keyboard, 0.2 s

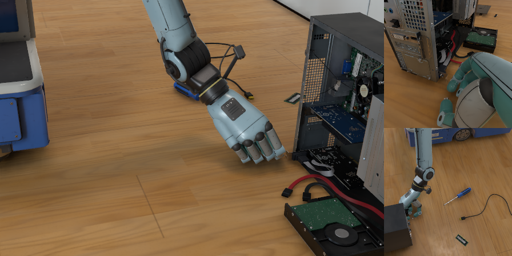R 179 571 967, 49 84 24, 44 0 -90, 8, tips 21 38 128, 21 75 130, 7 51 88, -12 48 79, -25 46 71. Camera 573, 1 47 88, 100 -3 0

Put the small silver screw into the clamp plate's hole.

> f1 q5
